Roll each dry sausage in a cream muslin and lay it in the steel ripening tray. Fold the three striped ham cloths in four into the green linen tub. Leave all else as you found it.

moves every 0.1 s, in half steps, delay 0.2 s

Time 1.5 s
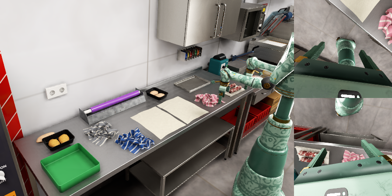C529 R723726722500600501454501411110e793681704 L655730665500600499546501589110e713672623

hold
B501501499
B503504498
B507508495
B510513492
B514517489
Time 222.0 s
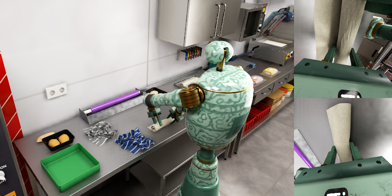C529 R557772654463583541556555438042e635713672 L535772632537583459556445439043e518693590

L504492493500500500504
L503492495
R500498500498500500500 L502494498500500500504
R500498500491500492500 L500494502505500503500
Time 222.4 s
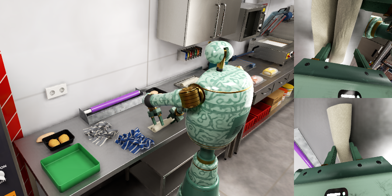C529 R557772654462583542556556439041e635712672 L536770631537583459556444438074e517692589

R500500498483500484500 L497492504510500510506
R500500498479500481500 L493486505517500516500
R503500496477500481500 L492480507523500519500
R502500498478500479500 L495482505524500521500
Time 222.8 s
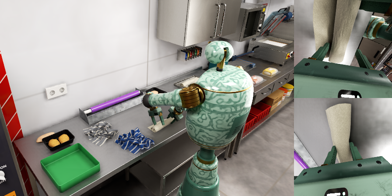C529 R557772654469588535560547435041e634711672 L536769632533587463558450436084e514691587

R503500496478500479500 L497488504524500521500e465474470
R502500498478500479500 L500496500524500521500
R502502498478500479500 L500498498524500521503
R502500498478500479500 L500500498524500521500
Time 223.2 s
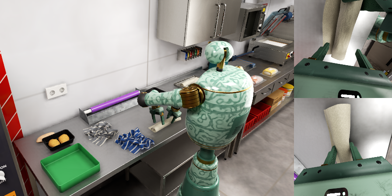C529 R557772653480595522564530429041e631708674 L535766633521595477564469429084e506686580

R502500498477500481500 L500500498524500523500
R502500498477500481500 L500500498524500523500
R502500498477500481500 L500500498524500521500
R500500498478500479500 L500500500524500521500
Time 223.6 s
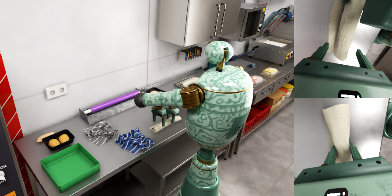C529 R557772653496600504567505426041e627706674 L535766633503600497567496426087e502684575

R500498498478500479500 L500500498524500521500
R502498498479498481500 L500500498522500521500
R502500498479500481500 L500500498524500523497
R502500498477500481500 L500504500524502523500
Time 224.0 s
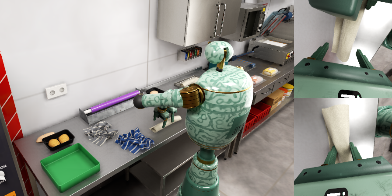C529 R558772653509599490566486427041e622704673 L535766633489599512566516427087e500684572

R502500498478500479500 L500508502524502523497
R502500498478500479500 L495514503524500523497
R500500498479500481500 L492518507524500521497
R500500498479500481500 L492518509519500516497
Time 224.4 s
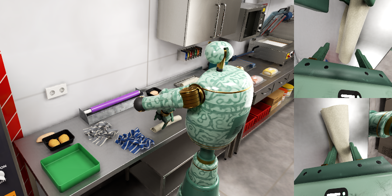C529 R558772653525593472562463431041e615703669 L534767633472591531560542432081e501688570

R502498498479500481500 L494514507512500511497
R502498498486500487500 L500510502505500505497
L503506496502500502497
L506506493500500500497
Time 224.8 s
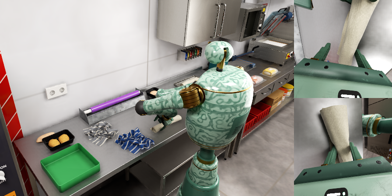C529 R558772652536583459556445438041e605700662 L533770635463583541556555438075e503694569

L506506493500500500497
L505504495500500500497
L503504496500500500497
L503504496500500500497
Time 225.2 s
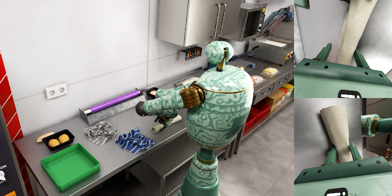C529 R558772652537583458555444438041e603699660 L534771634463583542555556438068e504695569

L500502498500500500497
L500502500498500500497
L500500500500500500497
L500500500500500500497
